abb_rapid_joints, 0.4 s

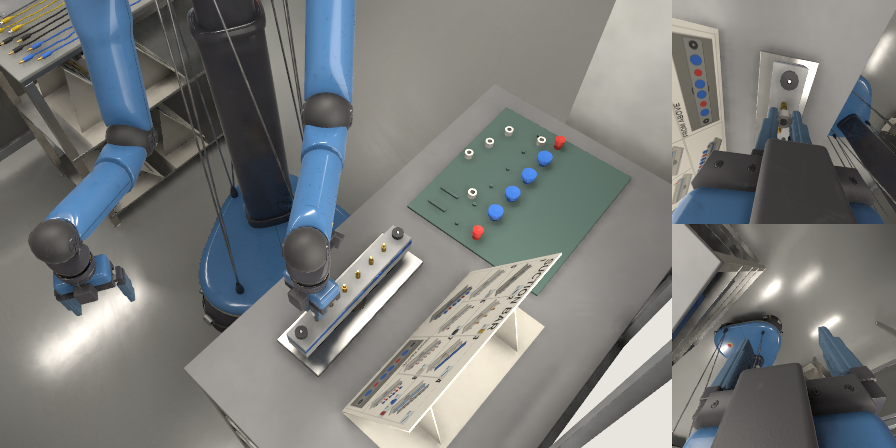R joints 24 9 105 0 -114 -24, 445 -377 145, 0 0 -100, 0 -100 0, 94. L joints -22 31 70 0 -101 -36, 580 18 139, 0 0 -100, -85 -53 0, 20. Torso joints 743. Base. Camera 1078 -38 1207, -53 12 -84, 27 96 -4
T_ROB_R: MoveAbsJ [24.0,8.9,104.7,0.1,-113.5,-23.9], vmax, fine, tool0;
T_ROB_R: g_MoveTo 94.0;
T_ROB_L: MoveAbsJ [-21.6,31.1,70.2,-0.1,-101.3,-36.3], vmax, fine, tool0;
T_ROB_L: g_MoveTo 19.8;
Set_torso [743.2];
Set_base [0.0,0.0,0.0];

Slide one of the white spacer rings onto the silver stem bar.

T_ROB_L: MoveAbsJ [-21.6,31.1,69.6,-0.1,-100.6,-36.3], vmax, fine, tool0;
T_ROB_L: g_MoveTo 15.1;
Set_base [0.1,0.0,0.0];
